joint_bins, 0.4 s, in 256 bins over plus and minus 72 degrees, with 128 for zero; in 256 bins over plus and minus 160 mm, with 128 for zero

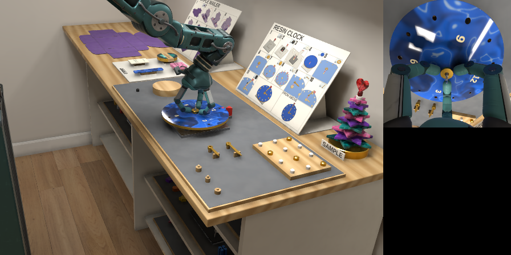R joints -14 42 34 14 -114 21, 494 132 892, 0 0 -100, 100 -9 0, 30, tips 0 -24 136, 20 12 136, -20 12 136. Torso joints 817. Base. Camera 9 -1034 1467, 34 83 -45, 93 -36 4

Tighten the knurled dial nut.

117 127 131 82 129 57 52 128 128 128 128 128 128 128 128 128 128 128 128 128
